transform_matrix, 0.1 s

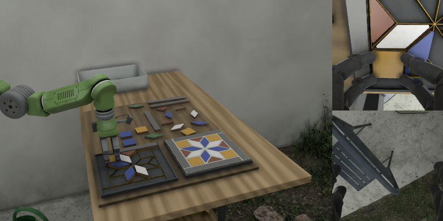R 446 -268 137, 0 0 -100, 0 100 0, 126, tips 18 -74 147, 18 74 147, -18 74 147, -18 -74 147. L 518 292 46, 0 0 -100, 61 -79 0, 33, tips 18 25 146, 18 -24 146, -18 -25 146, -18 26 146. Base. Camera 1052 -509 630, -33 85 -41, 94 35 -5
right matrix: -1.000 0.000 -0.001 0.446 0.000 1.000 0.000 -0.268 0.001 0.000 -1.000 0.137; gripper: 0.126; thumb: 0.018 -0.074 0.147; index: 0.018 0.074 0.147; middle: -0.018 0.074 0.147; ring: -0.018 -0.074 0.147
left matrix: 0.791 0.612 0.002 0.518 0.612 -0.791 -0.002 0.292 0.001 0.003 -1.000 0.046; gripper: 0.033; thumb: 0.018 0.025 0.146; index: 0.018 -0.024 0.146; middle: -0.018 -0.025 0.146; ring: -0.018 0.026 0.146
base: 0.000 0.000 0.000

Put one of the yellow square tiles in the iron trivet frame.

right matrix: -1.000 0.000 0.000 0.446 0.000 1.000 0.001 -0.268 0.000 0.001 -1.000 0.137
left matrix: 0.791 0.612 0.002 0.518 0.612 -0.791 -0.002 0.292 0.001 0.002 -1.000 0.046; gripper: 0.054; thumb: 0.018 0.034 0.147; index: 0.018 -0.035 0.146; middle: -0.018 -0.035 0.147; ring: -0.018 0.034 0.146
